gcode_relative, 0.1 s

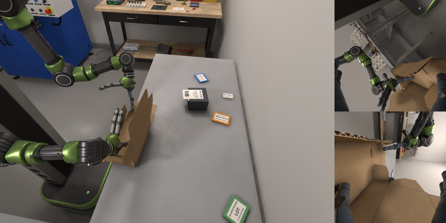R 533 20 102, 15 96 -23, -13 25 96, 126, tips 0 -93 135, 12 102 128, -12 102 129. L 421 184 96, -33 -85 -41, 70 7 -71, 126, tips 0 101 128, 12 -101 129, -12 -101 129. Base. Camera 803 -412 753, -11 65 -75, 99 17 0

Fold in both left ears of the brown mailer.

T2 G91 G1 X-12.7 Y-4.4 Z-1.9
